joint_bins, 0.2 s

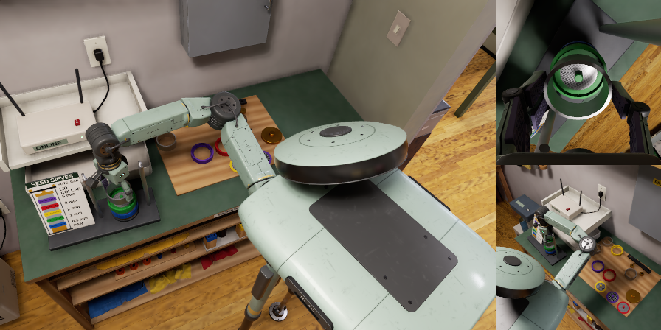R joints 16 108 -82 99 -71 95 -20, 624 295 952, 0 0 -100, -96 -27 0, 76. Torso joints 621. Base. Camera -50 462 1975, 40 -44 -80, -64 -76 11

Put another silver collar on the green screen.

129 125 125 132 125 124 129 149 128 128 128 128
